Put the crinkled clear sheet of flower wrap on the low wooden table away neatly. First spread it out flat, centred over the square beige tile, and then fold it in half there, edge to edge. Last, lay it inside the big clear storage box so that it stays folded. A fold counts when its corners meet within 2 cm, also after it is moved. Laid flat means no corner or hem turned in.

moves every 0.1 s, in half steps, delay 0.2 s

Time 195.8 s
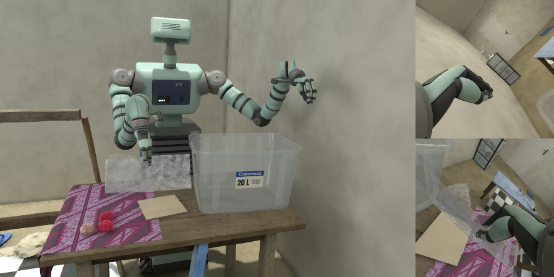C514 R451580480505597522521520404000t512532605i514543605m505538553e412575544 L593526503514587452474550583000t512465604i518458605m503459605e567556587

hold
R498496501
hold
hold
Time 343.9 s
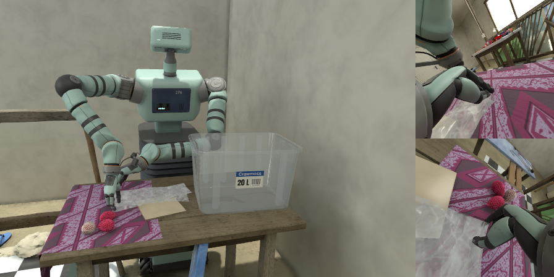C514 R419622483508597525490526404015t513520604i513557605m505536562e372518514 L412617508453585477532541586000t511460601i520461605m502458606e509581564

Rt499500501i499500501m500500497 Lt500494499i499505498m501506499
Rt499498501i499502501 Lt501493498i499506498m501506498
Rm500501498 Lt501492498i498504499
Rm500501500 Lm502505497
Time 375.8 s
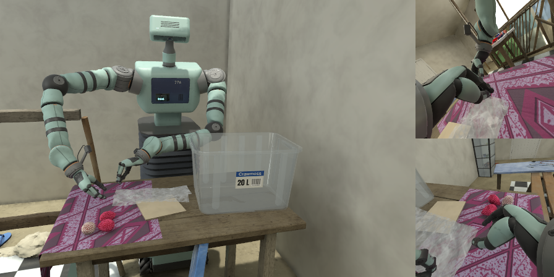C514 R409610483565567537528524407021t513516604i513563605m506537562e352517528 L416610510462588471542544580000t511461602i520460605m502458606e510571570

R562462504510500513500 L558498544500490500500e550522541
R554470503511500510500 L556502540500490500500e547522544
R538476502508498507500 L555504536500490500500e543518544
R523484502505498506500 L552506535500490500500e540516543
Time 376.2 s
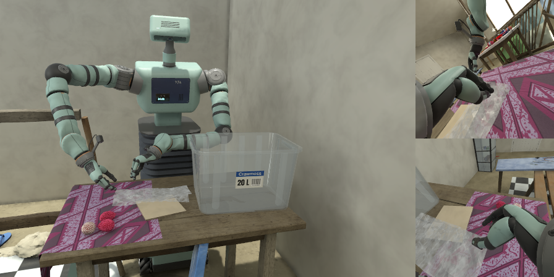C514 R421600483559569542525533409021t513516604i513563605m506537562e362505522 L430609520464588469535544583000t510461602i520460605m502458606e525578581

R512490503502500504500 L540504528500492500500e531510534
L526504519500494500500e519506522
L514502511
L504498505
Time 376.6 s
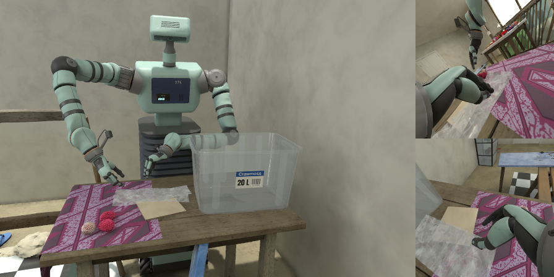C514 R426598484557569544524537410021t513516604i513563605m506537562e366501520 L440610527466588466529544585000t510461602i520460605m502458606e531581589

hold
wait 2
R503496496498500501500
R507498481491502504500
R514502460479506508500
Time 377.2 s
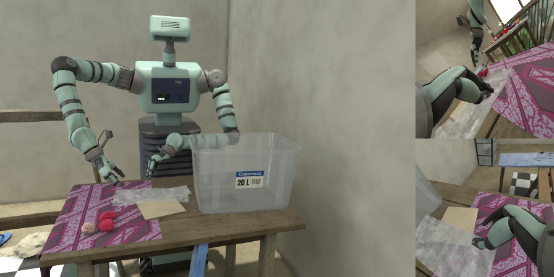C514 R426598483557569544524537410021t513516604i513563605m506537562e367502520 L441611528466588466529544585000t510461602i520460605m502458606e532581590

R520504440471508514500e525520486
R523504423465512521500e538518482
R524506414465516530500e543526482 L503496501
R520510420469518539500e545534483
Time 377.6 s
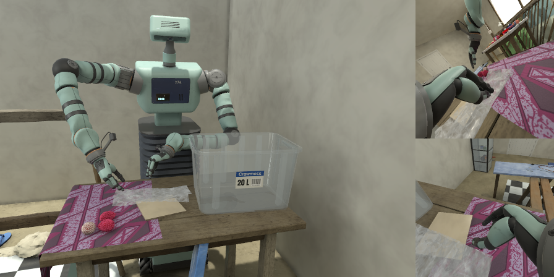C514 R429600472553580529518523404021t513516604i513563605m506537562e371505518 L441611528467588466529544585000t510461602i520460605m502458606e532581590

R515516433477518546500e548542484
R510522460493518552500e550548485
R511522490512516550500e554546488
R519516518530510541500e558538491
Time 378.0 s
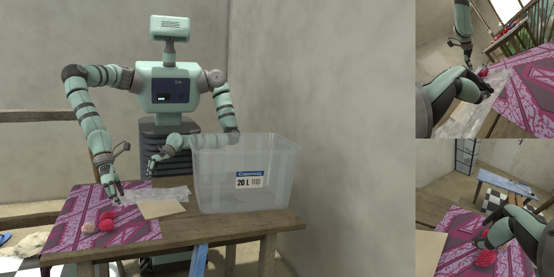C514 R432604455528596508501508400021t513516604i513563605m506537562e381512514 L441611528466588466529544585000t510461602i520460605m502458606e532581590

R529508544543502531500e557534493
R541502565553494519500
R550494578557486509500
R554486583557480500500
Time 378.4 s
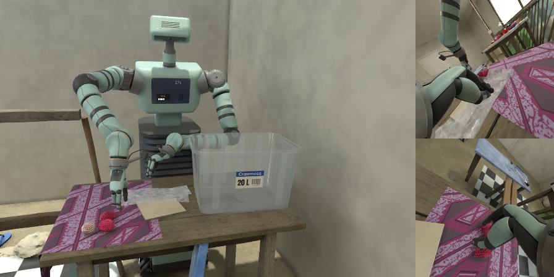C514 R434607459504596527491527404021t513516604i513563605m506537562e389518513 L441611527466588466529544585000t510461602i520460605m502458606e532581589

R553478577553478491500
R548476566545478488500
R537478551535480486500
R526482536524486489500e523510502
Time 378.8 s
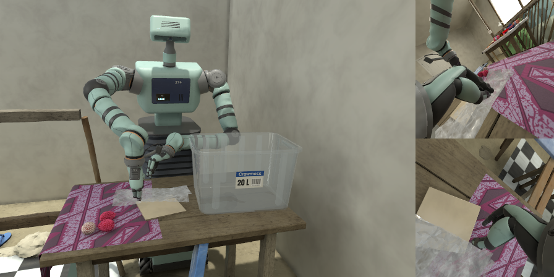C514 R447604478496574567506567426021t513516604i513563605m506537562e399524513 L441611527466588466529544585000t510461602i520460605m502458606e532581590

R512488521513492494500e519504502
R503492507
hold
hold
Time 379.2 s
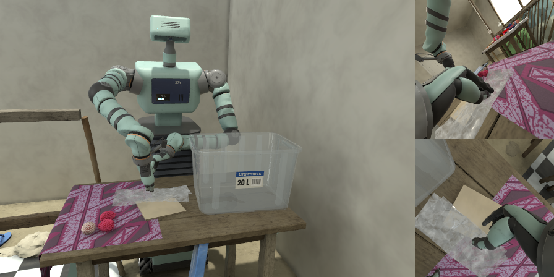C514 R452601485493563577517577438021t513516604i513563605m506537562e402524514 L441611527466588466529544585000t510461602i520460605m502458606e532581590

hold
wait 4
R497504504
R498514505503500501500
R499526507506498504500
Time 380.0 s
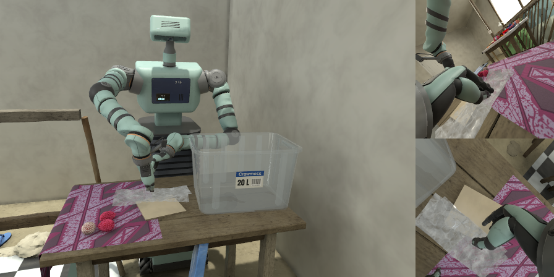C514 R451601485493563577517577438021t513516604i513563605m506537562e402525514 L441611527466588466529544585000t510461602i520460605m502458606e532581590

R500534509507498506500
R502538508508498503500
R502538508508498503500
R500528509504498505500
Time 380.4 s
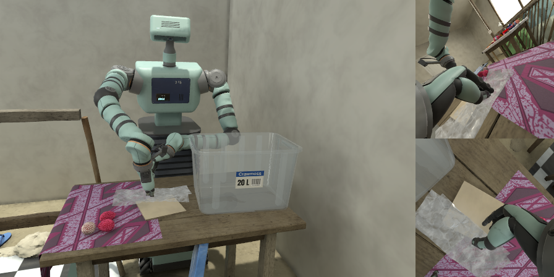C514 R451608486491559580516580442021t513516604i513563605m506537562e409533516 L441611527466588466529544585000t510461602i520460605m502458606e532581590

R499516507502498504500
R498508505
R498500505500500500500
hold
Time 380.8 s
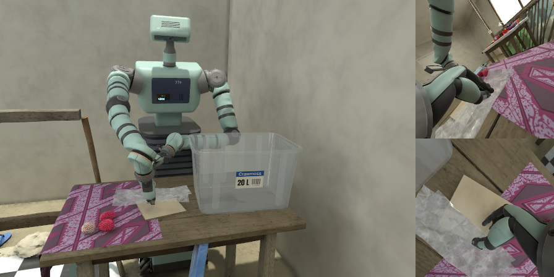C514 R451614486489556582515583446021t513516604i513563605m506537562e417539520 L441611527466588466529544585000t510461602i520460605m502458606e532581590

R498494505
hold
hold
hold
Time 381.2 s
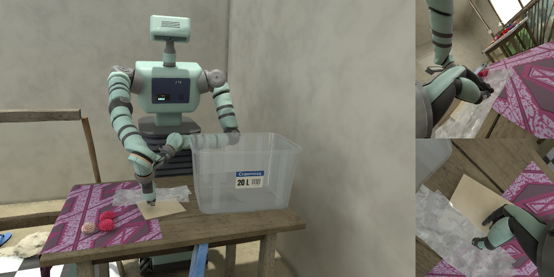C514 R451615486489556582515583446021t513516604i513563605m506537562e417539520 L441611528466588466529544585000t510461602i520460605m502458606e532581590

hold
R498494505
R497494508
R497494508
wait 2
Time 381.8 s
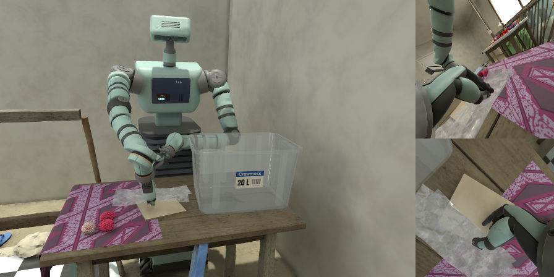C514 R451614487489556582515583446021t513516604i513563605m506537562e415538519 L441611527466588466529544585000t510461602i520460605m502458606e532581590

Le496506506
Le490514522
Le485516529
hold
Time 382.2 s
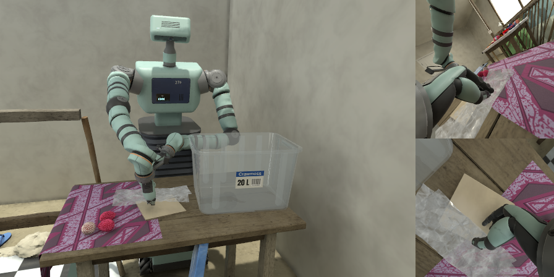C514 R451614487489556582515583446021t513516604i513563605m506537562e415538519 L441611527466588466529544585000t510461602i520460605m502458606e531582592

hold
hold
R499494503497498499500t500499500 L498498501498502496500i501499500
R499492503496494497500t500498500i500502500 L498498501498504492500t499502501i501498501
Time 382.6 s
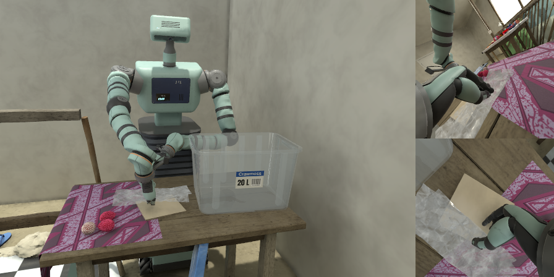C514 R451614487489556582515583446021t513516604i513563605m506537562e415538519 L441611528466588466529544585000t510461602i520460605m502458606e530583594

R499490503492488493500 L496496502498508486500t499508501i501492502m500496500
R502490504489482490500t500497500i500503500 L495496503496510478500
R501490502485476487500t500497500i500503500 L492496502494514472500t499513501i501487502m500490501
R502488499482472486500 L492498502494516468500t500505501i500494501m501497500
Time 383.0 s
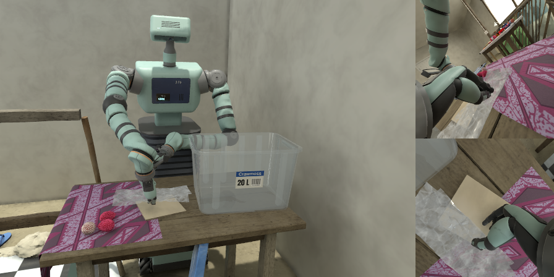C514 R451614486484561578523579443024t513514604i513565605m506537562e410535517 L441611527475590466538542583000t510466602i520457606m502455606e529582591

R501486497482472484500t500496500i500504500e464492493 L492498502494516468500t501507501i500490500m501493500
R502488499482472484500t500498500i500502500 L493498503494518468500t502501501i500495500m501498500
R502490499483472483500t500495500i500504500 L495500503494520468500t502506501i500490500m500493500
R502492499486472484500t500498500i500502500 L495502503493522470500t501501500i499497499m500499499
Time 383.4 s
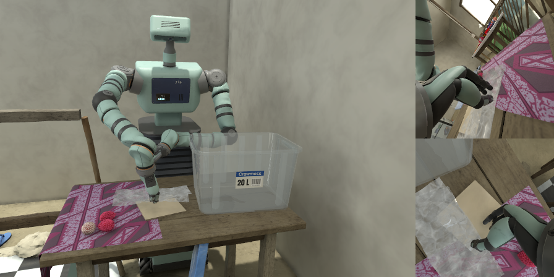C514 R452612485476573564545567440029t512510604i513569605m506537562e401532515 L439611527493593463558534574012t510474604i520449607m503448606e527578583

R501494502488472484500t500495500i500504500 L494504501494524472500t501506500i499494499m500494499
R501494502489470481500t500498500i500502500 L496504500493524475500t501501500i499500499m500499500
R501494502491470480500t500495500i500505500 L496504502493526475500t501506500i499494499m500494500e501468460
R499498503492470482500t500498500i500502500 L496506502493528475500t501502501i499498500m500498500
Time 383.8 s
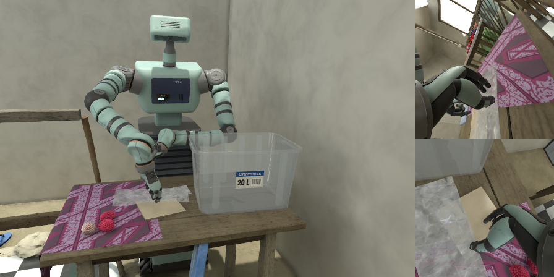C514 R452612484474582550565553447035t512506605i513572605m506537562e395532515 L439613527506591458576524561021t512478604i519444606m503444605e526574576

R501500502493470481500t500495500i500505500 L496508502492528477500t501507501i499493500m500493500
R502500504495470480500t500497500i500502500 L496508502492528479500t500502500i499498500m500498500
R502500504496470482500t500495500i500504500 L498508501493530481500t500507500i500493500m500493500
R500502504496470482500t500497500 L498510501493530481500t500501500i500499500m500499500e498462463
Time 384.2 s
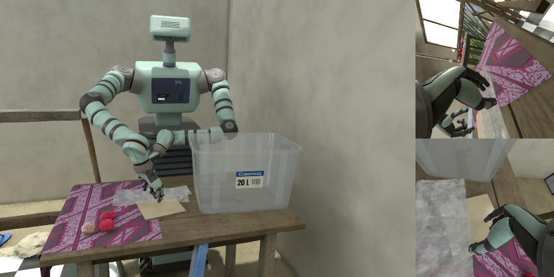C514 R452612484476588540583540461042t512502605i512577605m506537562e390535517 L438615527512586450590512541031t513483605i518438606m503438605e526567568

R500502504498470481500t500496500i500504500 L500512500493528481500t500506500i500495500m500494500e495462467
R499502503498470481500 L500514500494526483500t500510500i500491500m500491500e492468473
R502504504498470481500t500496500i500504500 L500514500494520487500t500515500i500485500m500485500
R502504504498468481500 L500516500496514491500t500517500i500484500m500483500
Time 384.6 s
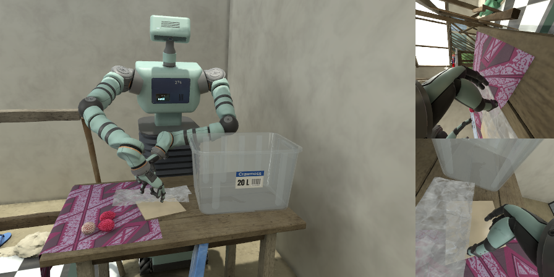C514 R452613484480592533595527482048t512498605i512581605m506537562e389540518 L438618526512581443598500521043t512489605i518433606m503432606e525560561

R502504504498468481500t501496500i501504500 L501516497i500488500
R500506504500470480500 L501514497
R501506506500470480500t500497499i500503499 L502508499
R499506507499472483500
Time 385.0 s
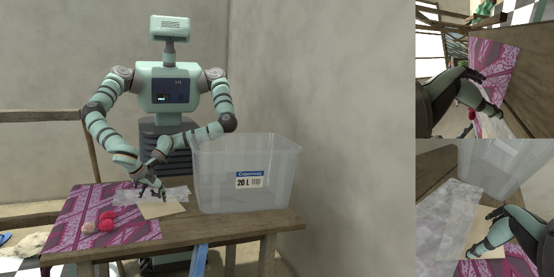C514 R453615484487595528599512505055t513493604i513586605m506537562e392545520 L437622525512580441599496514077t512505605i518415606m503416606e524559561

R499506507498478486500
R500508509498482490500t500499500
R499512512500490496500
R498512514
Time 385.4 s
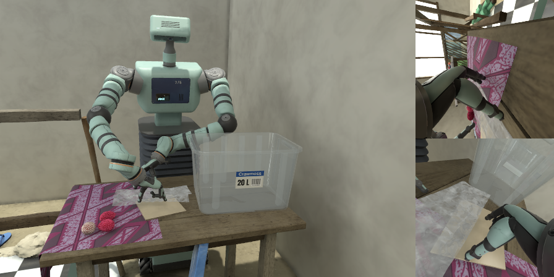C514 R453618485493596525597501523056t512491604i513584605m506537562e396549522 L438622525512580441599496515077t512506605i518415606m503416606e524560561

R496506515
R496500515498500501500
R497496512
hold
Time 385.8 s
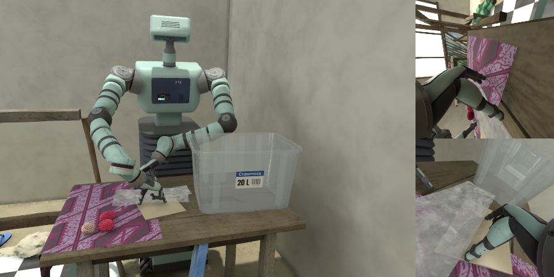C514 R452620487494596526597500524056t512491604i513584605m506537562e395550523 L438622525512580441599496515077t512506605i518415606m503416606e524560561

hold
R501496502 L501498502
hold
hold
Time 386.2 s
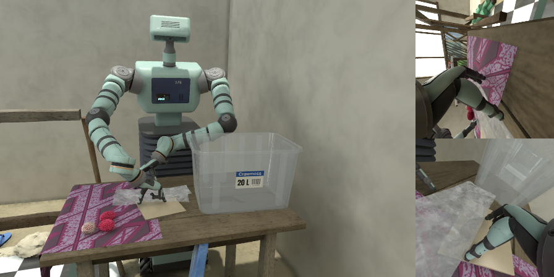C514 R452620488493597525597500524056t512491604i513584605m506537562e393550523 L438622525512580441599496515077t512506605i518415606m503416606e524560561

hold
R501496502
R502496499
hold
hold
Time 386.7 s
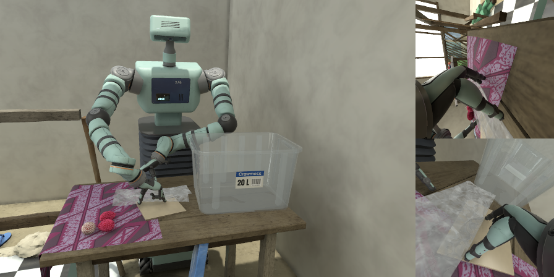C514 R452620487493596525597500524056t512491604i513584605m506537562e394550523 L438622525512580441599496515077t512506605i518415606m503416606e524560561

hold
L501496497
L504494494
R499496507 L503494492
R499496512 L503496492
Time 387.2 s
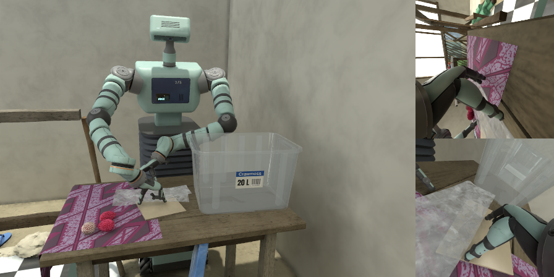C514 R452620487493597525597500524056t512491604i513584605m506537562e394550523 L438622525512580441599496515077t512506605i518415606m503416606e524559560

R497496512
R497496512
R499494512e496496497 Li500498499
R498494510e496496497 Lt500495501i500501500m501501500
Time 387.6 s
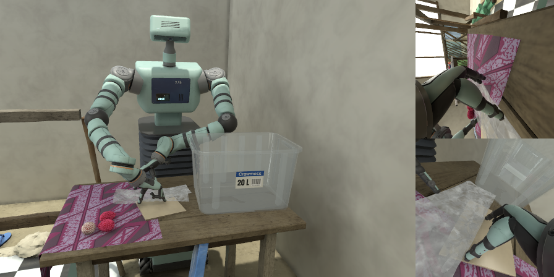C514 R452620489493597525597500524056t512491604i513584605m506537562e391551523 L438622523512580441599496515077t512506605i518415606m503416606e524559560

R499496507e502500499 Lt500491502i500504501m501503500
Lt500489502i500504501m500504500
hold
Lt500507498i500493498m500498500
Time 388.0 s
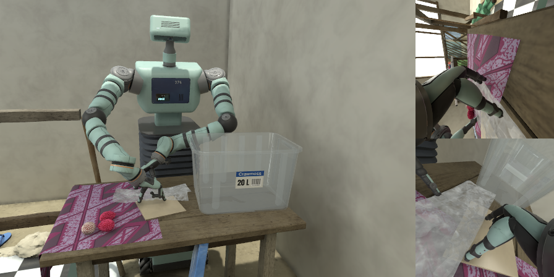C514 R451620490493597525597500524056t512491604i513584605m506537562e389550523 L438622523512580441599496515069t512500606i518420607m504417606e524559560

Lt500510498
hold
hold
hold
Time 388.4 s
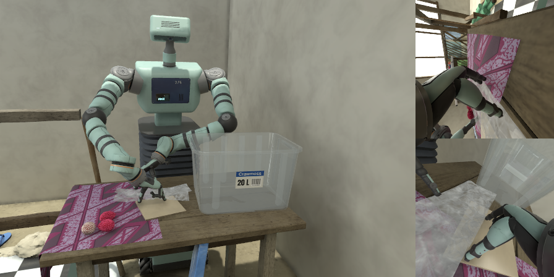C514 R451620490493596525597500524056t512491604i513584605m506537562e389550523 L438622523512580441599496515073t512503605i518418606m504417606e524559560

hold
hold
hold
hold
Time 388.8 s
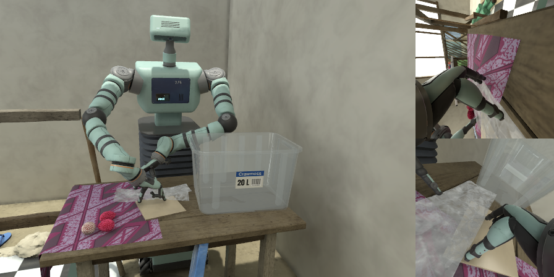C514 R451620490493596525597500524056t512491604i513584605m506537562e390550523 L438622523512580441599496515077t512506605i518416606m504416606e524559560

hold
L501500502500500504500
L501502502498500510500
L504502503498500510500
R501496506 L504500503497500508500
R498496510 L501500502499500507500
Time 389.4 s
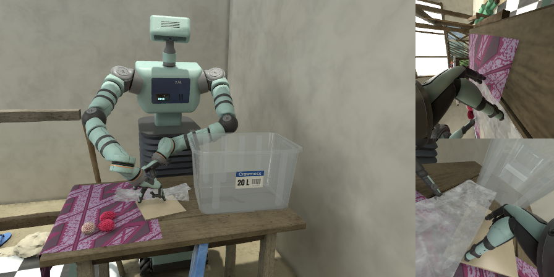C514 R451620490493597525597500524056t512491604i513584605m506537562e389550523 L438623523508580440599501515077t512506605i518416606m504416606e526560562

R496496511
R496496511i500504499 Li500498499
R497496512 L501498502
R499496512
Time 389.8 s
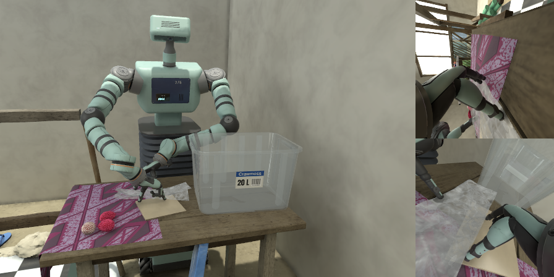C514 R451620492493597525597500524056t512491604i512584605m506537562e387550523 L438623523505580440599504515077t512506605i518416606m504416606e526562563

R499498507
hold
Li500496499
Ri501500500 Li500495498
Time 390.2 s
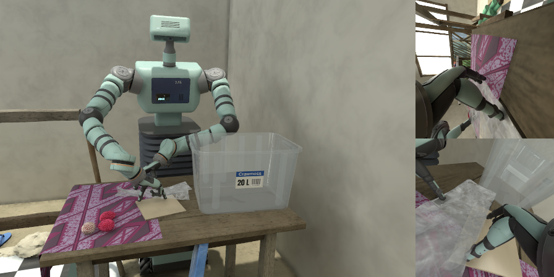C514 R451620493493597525597500524058t512491604i512588604m506537562e386550523 L438623523505580440599504515076t512506605i518417606m504416606e526562563

hold
Li500498499
hold
Li500498499
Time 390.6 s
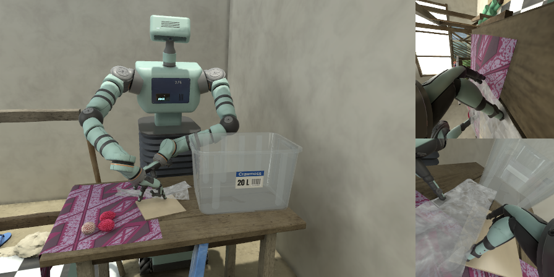C514 R451620493493597525597500524057t512491604i513586605m506537562e386550523 L438623523505580440599504515077t512506605i518415606m504416606e526562563

Lt501500499
Ri500503499
R500496504
R499496507
R499496512i500501500
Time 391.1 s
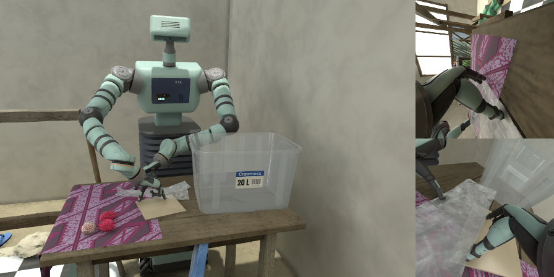C514 R451620493493597525597500524058t512491604i513587604m506537562e386550523 L438623523505580440599504515077t513506604i517416606m504416606e526562563

R497496512
R495496513i500499500 Lt499501501
R497496512
R499498512
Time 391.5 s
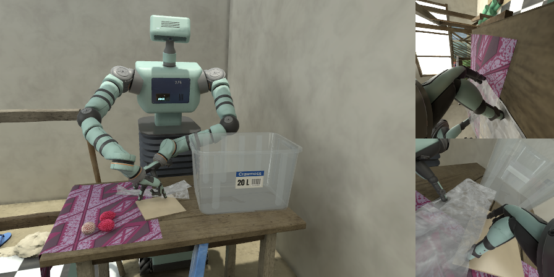C514 R450620495493597525597500524058t512491604i512588604m506537562e383550524 L438623523505580440599504515077t513506604i517416606m504416606e526562563

R499498507
Rt501500500i501500501 Lt500499500
hold
hold
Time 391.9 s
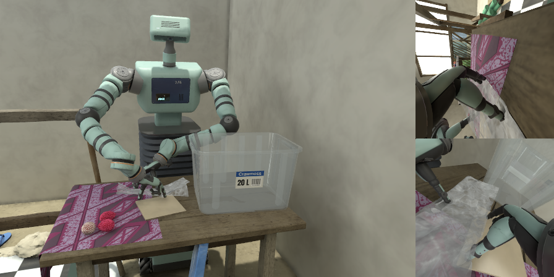C514 R450620497493597525597500524058t512491604i512588604m506537562e382550524 L438623523505580440599504515077t513506604i517416606m504416606e526562563

hold
Ri501500500
Ri501501500
hold
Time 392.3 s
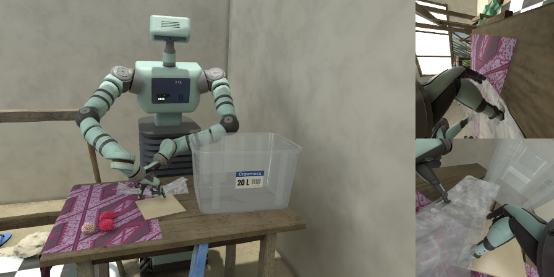C514 R450620497493596525597500524057t513491604i513586605m506537562e382550524 L438623523505580440599504515077t513506604i517416606m504416606e526562563

Ri500502499
Ri500502499
hold
hold
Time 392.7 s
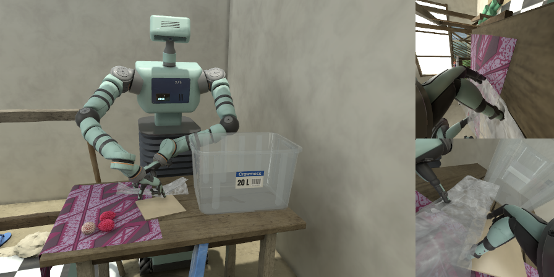C514 R450620497493596525597500524057t513491604i513585605m506537562e382550524 L438623523505580440599504515077t513506604i517416606m504416606e526562563

R503496492 Lt500499501
R507496481i500504499 L501496502
R508494474i500503499 L500490504
R511494471 L499482507501500497500
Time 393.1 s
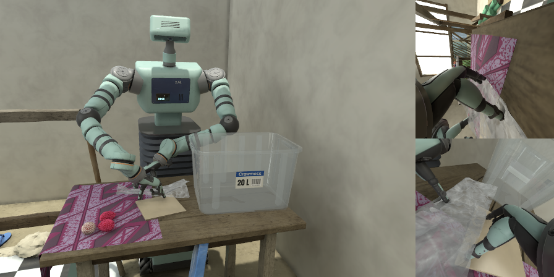C514 R450620494493596526597500524057t513491604i513585605m506537562e385550524 L438623523505580440599504515077t512506605i517416606m504416606e526562563

R509494472i500501500 L498476514500500496500
R507494477 L494474520500500496500t500501500
R504494489 L491480528500498496500e494498496
L490486536e492504502
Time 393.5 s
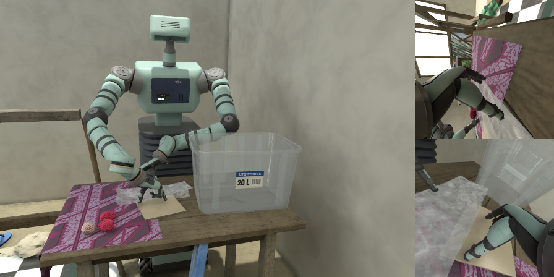C514 R452620488494596526597500524058t513491604i513587605m506537562e393550522 L437619526508580440599502515076t513505605i517416606m504416606e526560562

L493490532501498497500
L493494523501498497500
L497496512
hold
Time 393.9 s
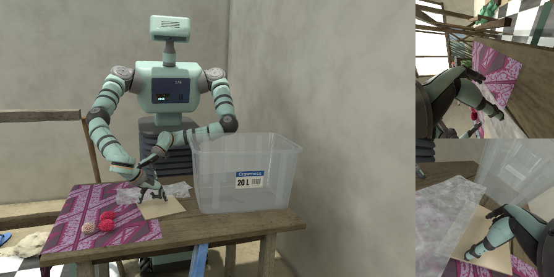C514 R452620487493596525597500524058t513491604i513587604m506537562e393550522 L436617532510580441599499516077t513506605i517416606m504416606e525562563

hold
hold
R502496504501504502500i500499500 L503486501t500496500i500501500m500503500
R504494505500508504500t500502501i500498501 L505474502t500493500i500504500m500506500
R505492506500514509500 L511462499498498501500t500490500i500507499m500510500
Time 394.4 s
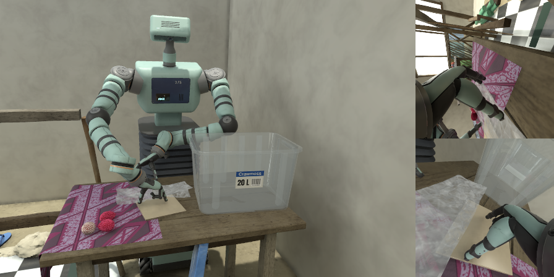C514 R452620487493596526597501524058t513491604i513587604m506537562e393550522 L436617533510580441599499516077t513506605i517416606m504416606e525561563

R507490510501520513500t500503501i500497501 L514452496499496503500t500490500m500506500
R510488511500526515500t500506501i500493501 L516450497500492509500t500490500i501503498m500508500
R511486510501532517500t500501500i500497500e486478489 L519454498501486517500t500490500i501506499m500507500
R511486510501532517500t499500500e492474488 L521462497499480522500t500491500i500511500m500511500
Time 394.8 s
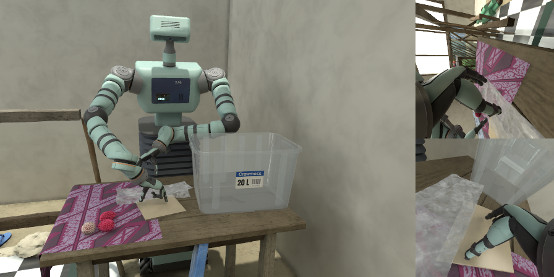C514 R453619489489596527599508511054t513494605i513584605m506537562e389548522 L438609532510580441598501518057t513494605i517425606m504425606e529559562

R511488510502532519500t500505501i500496501m500500499 L520466495498478525500t500491500i500512500m500512500
R511488510502532519500t500504500i500497500m500500501 L519470498500476529500t500491500i500512500m500511500e526522532
R511488510504532518500t500502500i500496500 L517474499500476529500t500496500i500511500
R511490508506532517500t500500499m500500501 L517476499499476527500t500496500i500506500m500506500
